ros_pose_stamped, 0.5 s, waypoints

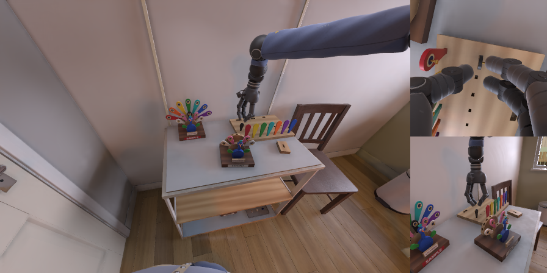R 847 -114 891, -6 7 -100, 90 44 -2, 14, tips 0 -19 176, 15 18 178, -15 17 178. Base. Camera 141 9 1336, 74 12 -66, 15 -99 0
pose: {position: {x: 0.8474, y: -0.1135, z: 0.8905}, orientation: {x: -0.531, y: -0.846, z: -0.015, w: 0.043}}
gripper: {position: 0.0136}
thumb: {thumb_x: 0.0000, thumb_y: -0.0185, thumb_z: 0.1763}
index: {index_x: 0.0152, index_y: 0.0176, index_z: 0.1777}
middle: {middle_x: -0.0152, middle_y: 0.0175, middle_z: 0.1778}
base: {forward: 0.0000, left: 0.0000, turn_left: 0.000}

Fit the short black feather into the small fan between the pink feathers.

pose: {position: {x: 0.8500, y: -0.1125, z: 0.8737}, orientation: {x: -0.579, y: -0.815, z: -0.006, w: 0.036}}
gripper: {position: 0.0133}
thumb: {thumb_x: 0.0000, thumb_y: -0.0179, thumb_z: 0.1762}
index: {index_x: 0.0152, index_y: 0.0170, index_z: 0.1777}
middle: {middle_x: -0.0152, middle_y: 0.0171, middle_z: 0.1778}
